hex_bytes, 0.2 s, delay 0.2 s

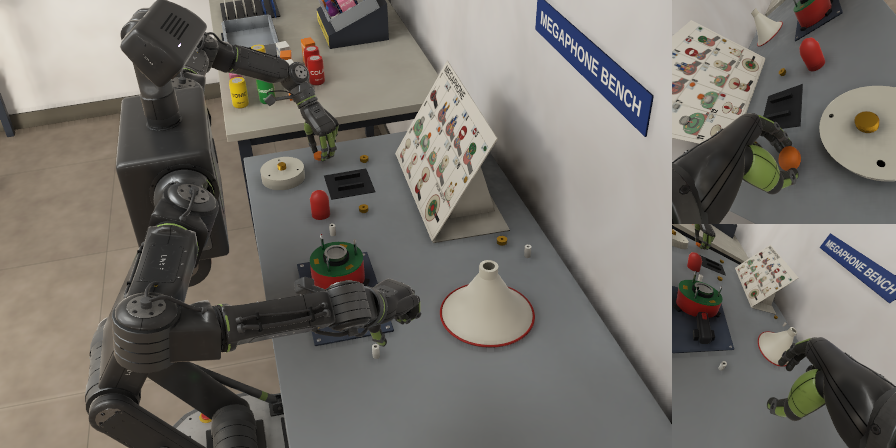R 17 963 999, 12 98 18, 56 -21 80, 51, tips 15 13 125, 24 80 126, 6 79 125, -10 40 66, -22 39 59. L -138 1128 1875, 0 100 0, -64 0 77, 31, tips 15 -22 124, 24 -68 126, 6 -68 125, -10 -40 60, -21 -40 54. Base. Camera 1163, -5 59 80, 100 8 0

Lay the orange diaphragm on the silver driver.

8007FA7FF80080080077780080080080080080080080080080080080080080080094F5B97167FD7FAA36D3F800800800800800800800800800800800800800800800800800800
